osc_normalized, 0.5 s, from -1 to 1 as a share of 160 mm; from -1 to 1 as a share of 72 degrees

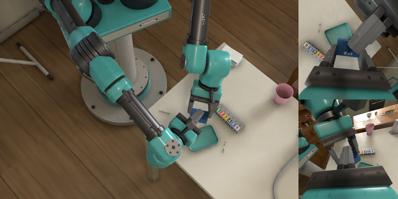R 721 50 163, -39 91 -12, 92 38 -7, 0. L 696 72 131, 33 -38 -87, -60 -79 12, 60. Camera 1121 -281 1350, -40 16 -90, 42 91 -3

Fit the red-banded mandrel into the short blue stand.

[0.000, -0.001, -0.002, 0.000, 0.000, 0.000, 0.66, 0.000, 0.000, 0.000, 0.000, 0.000, 0.000, -0.06]
